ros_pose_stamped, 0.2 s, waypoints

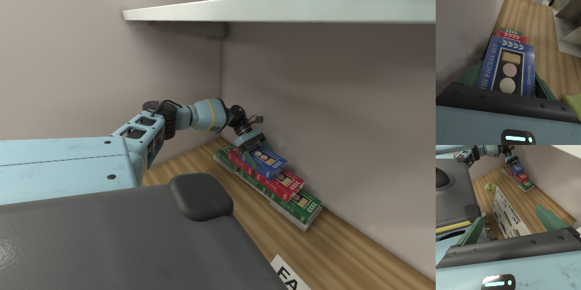R 246 -234 490, 22 78 -58, 96 -26 1, 110. L 533 407 124, 13 -81 -57, -99 -17 1, 96. Base. Head 59 37. Camera 131 75 560, 41 69 -60, 86 -51 0
right_pose: {position: {x: 0.2463, y: -0.2341, z: 0.4901}, orientation: {x: -0.705, y: -0.541, z: -0.367, w: 0.275}}
right_gripper: {position: 0.1100}
left_pose: {position: {x: 0.5332, y: 0.4067, z: 0.1244}, orientation: {x: 0.678, y: -0.570, z: 0.351, w: 0.303}}
left_gripper: {position: 0.0956}
base: {forward: 0.0000, left: 0.0000, turn_left: 0.000}
head: {pan: 1.037, tilt: 0.640}

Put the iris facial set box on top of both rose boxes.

right_pose: {position: {x: 0.2465, y: -0.2341, z: 0.4899}, orientation: {x: -0.705, y: -0.541, z: -0.367, w: 0.275}}
left_pose: {position: {x: 0.5330, y: 0.4068, z: 0.1219}, orientation: {x: 0.677, y: -0.570, z: 0.353, w: 0.302}}
left_gripper: {position: 0.0836}
